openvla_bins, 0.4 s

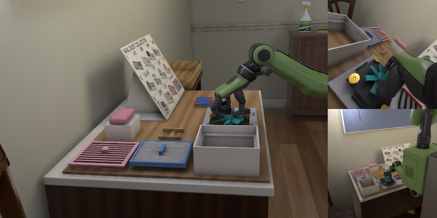R 203 29 1205, 5 95 30, -100 7 -5, 14, tips 18 26 106, 17 66 108, 7 45 63, -10 43 56. Base. Camera 1238, -6 -95 -30

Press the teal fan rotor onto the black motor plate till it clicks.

127 125 126 128 128 128 42 128 123 130 127 135 130 128 128 128 128 128 128 128 128 128
